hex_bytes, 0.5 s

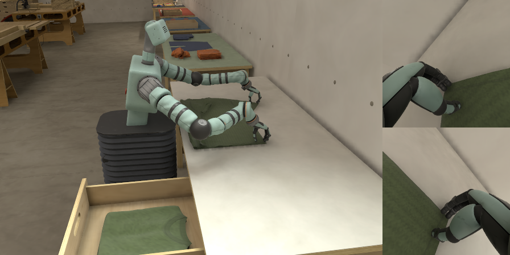R 339 775 1410, 0 100 0, 99 1 13, 31, tips 13 17 105, 18 61 105, 3 61 105. L 401 775 1925, 0 100 0, -99 0 -13, 31, tips 13 -17 105, 17 -61 106, 4 -61 105. Base. Camera 1594, -1 44 90, 100 2 0

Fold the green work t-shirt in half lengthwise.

7FF7F785E800800800A8F8098427F37FF7CF7F98007E77F97FF810863800800800AE98097BE7FA7FF8377F980182D7F8800800800
